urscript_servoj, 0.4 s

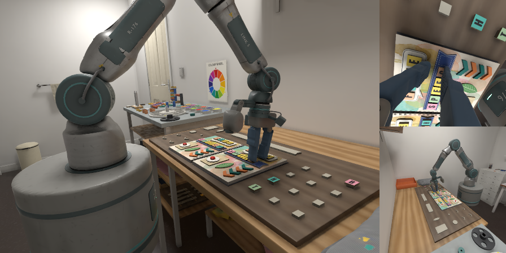R joints -2 37 111 -3 42 -103, 499 10 45, -16 -4 -99, -94 -31 16, 28. Torso joints 136. Camera 186 -606 319, 17 96 -23, 98 -19 -7
servoj([-0.0384, 0.6382, 1.9347, -0.0522, 0.7291, -1.8051])
rq_move(176)
set_torso([0.136])

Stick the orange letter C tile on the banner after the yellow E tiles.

servoj([-0.0182, 0.5853, 1.9434, -0.0546, 0.7731, -1.8248])
rq_move(167)
